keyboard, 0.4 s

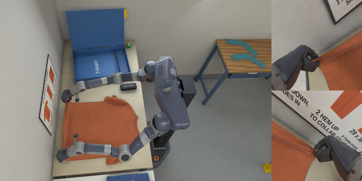R -417 1588 866, -11 99 -1, -99 -11 -11, 1, tips 17 44 122, 21 61 126, 3 59 126, -12 53 122, -28 55 109. L -367 1588 419, -11 99 -1, 99 11 11, 0, tips 16 -45 122, 20 -61 125, 4 -59 125, -12 -54 122, -28 -56 110. Base. Camera 2462, 8 84 53, 100 -10 0

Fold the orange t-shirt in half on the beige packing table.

R> a7 f33 s1 l3 x1 L> a7 f33 s1 i1 l3
